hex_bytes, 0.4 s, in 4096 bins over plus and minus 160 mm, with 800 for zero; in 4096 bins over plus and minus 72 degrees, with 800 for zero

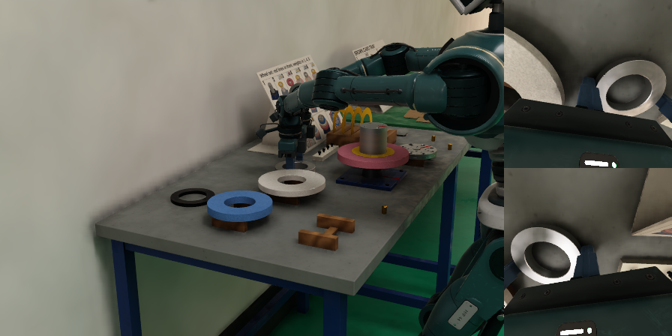R 131 606 1898, -1 100 -3, 25 3 97, 0. L 95 607 1761, 0 100 3, 24 -3 97, 0. Base. Camera 620, -1 31 95, 100 3 0

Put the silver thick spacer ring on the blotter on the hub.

80179D806800800800FDB7FA8567F7800800800FFF800800800
